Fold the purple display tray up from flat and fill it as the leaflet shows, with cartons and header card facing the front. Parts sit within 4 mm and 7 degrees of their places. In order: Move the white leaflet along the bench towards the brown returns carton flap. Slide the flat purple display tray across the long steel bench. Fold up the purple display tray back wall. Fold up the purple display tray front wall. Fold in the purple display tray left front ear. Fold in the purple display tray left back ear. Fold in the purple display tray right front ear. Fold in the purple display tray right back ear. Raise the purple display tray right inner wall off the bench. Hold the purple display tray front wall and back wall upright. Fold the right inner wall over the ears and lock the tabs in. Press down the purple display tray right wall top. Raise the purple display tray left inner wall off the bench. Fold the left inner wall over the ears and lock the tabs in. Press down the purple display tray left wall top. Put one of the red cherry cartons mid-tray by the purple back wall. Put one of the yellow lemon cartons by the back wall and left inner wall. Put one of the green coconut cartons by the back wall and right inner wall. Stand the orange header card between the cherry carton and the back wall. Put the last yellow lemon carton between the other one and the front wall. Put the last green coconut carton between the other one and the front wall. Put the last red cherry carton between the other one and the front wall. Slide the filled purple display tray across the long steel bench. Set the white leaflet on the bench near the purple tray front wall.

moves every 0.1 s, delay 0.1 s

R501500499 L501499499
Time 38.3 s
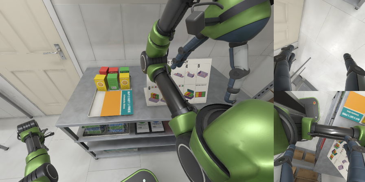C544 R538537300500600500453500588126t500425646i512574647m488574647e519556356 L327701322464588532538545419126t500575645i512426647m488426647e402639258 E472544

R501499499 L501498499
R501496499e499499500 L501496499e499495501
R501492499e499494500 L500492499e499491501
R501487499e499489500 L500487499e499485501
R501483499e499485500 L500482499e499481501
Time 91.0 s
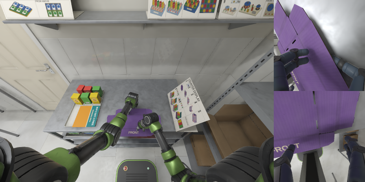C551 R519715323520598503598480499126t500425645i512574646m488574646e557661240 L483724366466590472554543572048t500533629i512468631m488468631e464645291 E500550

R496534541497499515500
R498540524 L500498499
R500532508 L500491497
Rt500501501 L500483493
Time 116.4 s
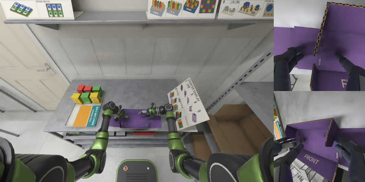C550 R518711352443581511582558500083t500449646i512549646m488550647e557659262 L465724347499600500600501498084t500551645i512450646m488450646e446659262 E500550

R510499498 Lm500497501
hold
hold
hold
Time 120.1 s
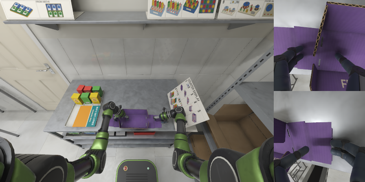C550 R549726345466594504594534499050t500467630i512534631m488534630e561659263 L465724348499600500600501498084t500551645i512450646m488450646e446659262 E500550

R495492500m500497501 Lm500495501
R494485500m500496500
R491479500i500494499m500495500
R486475500i500493498m500494499 Lt500504501
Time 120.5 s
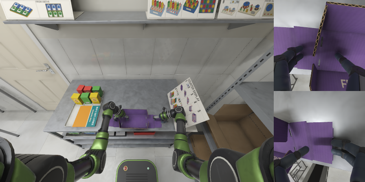C550 R549724345466594504594534499052t500467630i512536632m488536631e561659262 L464724347499600500600501498084t500551645i512449647m488450647e445659262 E500550

R479474500m500493499 Li500504501
R473476500i500492497m500492499 Lm500496501
R473482500i500491497m500491499
R479491500i500491498m500491500 Lt500502500i500502500m500498500
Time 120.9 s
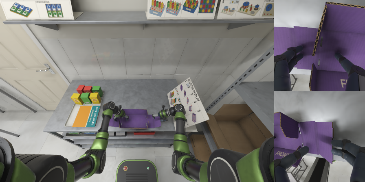C550 R545716346467594505594533499051t500467630i512535631m488536630e559659260 L464724348499600500600501498084t500550646i512449647m488449647e445659262 E500550

R496498500m500492501 Lt500497500i500503500m500502500
R518500499i500501501 Lt500492500i500505500m500505500
R531509499i500504502 Lt500490499i500506500m500506500
R533523499i500505502m500501502 Lt500492500i500505501m500505501
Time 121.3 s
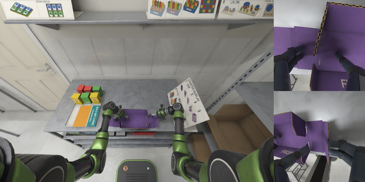C550 R543713345467594504594533499043t500467630i512527629m488527629e559659259 L465724348500600500600500498084t500551646i512450646m488450646e446659262 E500550

R522533499i500503501m500505501 Lt500495501m500504501
R507534500m500505500 Lt500498501i500503501m500503501
R497526500 Lt500499501m500502501
R494517500 Lt500500501i500502500
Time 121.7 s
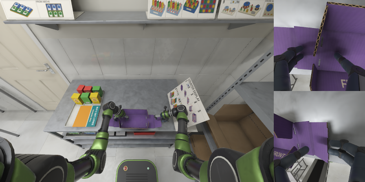C550 R551721345465594504594535499047t500467630i512532631m488530631e561659262 L465724347500600501600500498082t500548645i512450646m488450646e445659262 E500550

Rm500501500 Lt500501500
Lm500501500
hold
Li500501501
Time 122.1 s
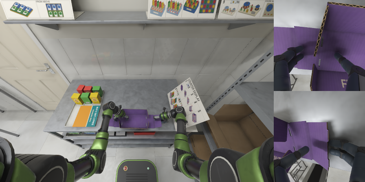C550 R550725345466594504594534499047t500467630i512532631m488531631e561659262 L465724347500600500600500498082t500549645i512450646m488450646e446659262 E500550

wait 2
R485502501499500500500 Lt500501501i500501501
R472503501
R463502501
R464498501 Lt500502500
